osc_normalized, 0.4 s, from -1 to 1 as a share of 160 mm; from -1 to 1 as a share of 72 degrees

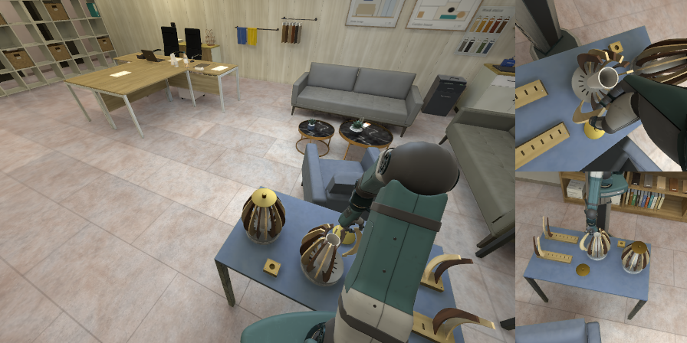R 448 -260 1104, -5 -60 -80, 8 79 -60, 7, tips 16 31 124, 16 60 126, 6 45 63. Base. Camera 24 168 1820, 75 -4 -66, -6 -100 0

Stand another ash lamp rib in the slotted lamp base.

[-0.011, 0.222, -0.046, -0.002, 0.000, 0.149, 1.00, 0.000, 0.000, 0.000, 0.000, 0.000, 0.000, 0.000, 0.000, 0.000, 0.000, 0.000, 0.000]
